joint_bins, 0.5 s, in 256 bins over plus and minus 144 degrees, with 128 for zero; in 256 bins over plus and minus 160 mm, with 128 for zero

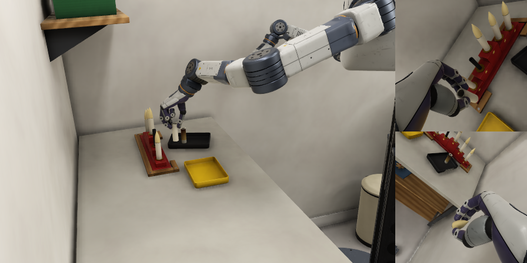R joints 1 49 8 113 68 -77 -23, 465 -356 219, 0 0 -100, 80 60 0, 11, tips 15 34 124, 24 60 124, 6 60 125, -10 43 56, -22 41 51. L joints 67 37 -82 80 42 -58 59, 679 202 166, -1 0 -100, -100 -7 1, 12, tips 15 -33 124, 24 -59 125, 6 -60 125, -10 -43 56, -22 -42 51. Torso joints 878. Base. Camera 201 1369 648, 30 -88 -38, -95 -30 -5

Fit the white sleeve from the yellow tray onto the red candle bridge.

128 128 128 128 128 128 128 0 128 128 128 128 128 128 128 128 128 128 128 128 128 128 128 134 114 129 104 136 131 114 0 128 127 128 128 129 128 128 129 129 128 128 128 128 128 128 128 128 128 128
